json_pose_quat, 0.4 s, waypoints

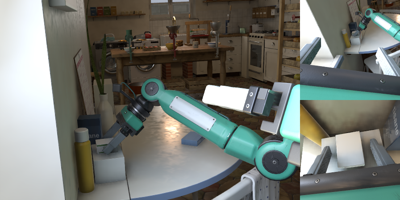R 685 -534 875, 73 5 -68, 7 -100 0, 77. L 505 30 1113, 31 -95 -7, -88 -25 -41, 110. Camera 676 389 1222, -13 -96 -23, -99 15 -5
{"right": {"position": [0.685, -0.534, 0.875], "rotation": [0.014, -0.915, -0.033, -0.401], "gripper": 0.077}, "left": {"position": [0.505, 0.030, 1.113], "rotation": [0.277, 0.489, -0.545, 0.623], "gripper": 0.110}}

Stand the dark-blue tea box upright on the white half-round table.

{"right": {"position": [0.663, -0.545, 0.946], "rotation": [0.009, -0.915, -0.013, -0.403]}}
